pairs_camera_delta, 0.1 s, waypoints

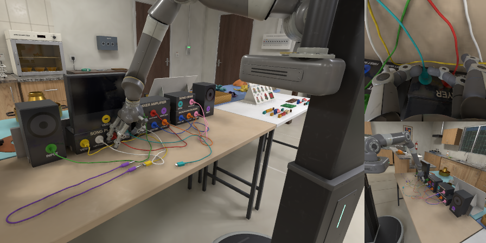R -255 65 998, -20 81 54, -68 28 -68, 11, tips 0 -20 160, 30 95 176, 0 15 161, -30 95 176. Base. Camera 437, 4 -95 -32

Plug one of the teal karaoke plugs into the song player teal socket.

position x=-8 y=-2 z=+0 rotation rx=+0.1 ry=-2.0 rz=-0.3 grip=-11 thumb thumb_x=+0 thumb_y=+24 thumb_z=-17 index index_x=+0 index_y=+0 index_z=+0 middle middle_x=+0 middle_y=-36 middle_z=-27 ring ring_x=+0 ring_y=+0 ring_z=+0 | base forward=+0 left=+0 turn_left=-0.1
